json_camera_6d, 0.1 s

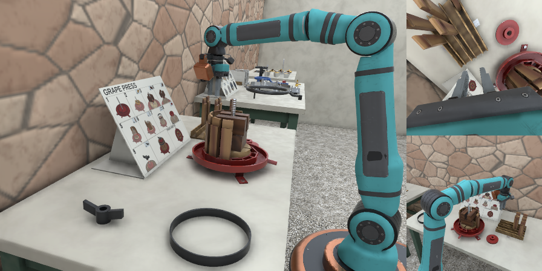R 43 -179 1274, -6 95 29, 78 22 -58, 27. Base. Camera 418, 5 -95 -30
{"arm": {"position": [0.043, -0.179, 1.274], "rotation": [0.620, -0.197, 0.760, 0.783, 0.225, -0.580], "gripper": 0.027}, "base": [0.000, 0.000, 0.000]}

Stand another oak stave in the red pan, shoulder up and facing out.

{"arm": {"position": [0.056, -0.192, 1.355], "rotation": [0.376, -0.261, 0.889, 0.925, 0.165, -0.343], "gripper": 0.027}, "base": [0.000, 0.000, 0.000]}
